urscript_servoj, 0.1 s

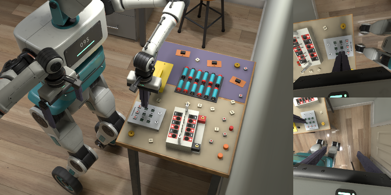R joints 128 63 -84 131 -49 107 -105, 259 -240 293, 0 0 -100, 0 -100 0, 128. L joints 106 24 -109 113 99 -74 12, 373 63 84, 0 0 -100, -96 -29 0, 3. Torso joints 349. Base. Camera 947 -689 1384, -36 48 -80, 81 58 -2
servoj([2.2333, 1.1051, -1.4597, 2.2864, -0.8583, 1.8718, -1.8300]) # right
rq_move(0) # right
servoj([1.8450, 0.4189, -1.8940, 1.9763, 1.7270, -1.2840, 0.2179]) # left
rq_move(249) # left
set_torso([0.349])
set_base([0.000, 0.000, 0.0000])

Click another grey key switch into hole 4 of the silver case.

servoj([2.2331, 1.1064, -1.4597, 2.2867, -0.8586, 1.8721, -1.8308]) # right
servoj([1.8108, 0.4539, -1.9302, 2.0101, 1.6682, -1.2544, 0.2188]) # left
rq_move(255) # left
set_base([0.000, 0.000, -0.0002])
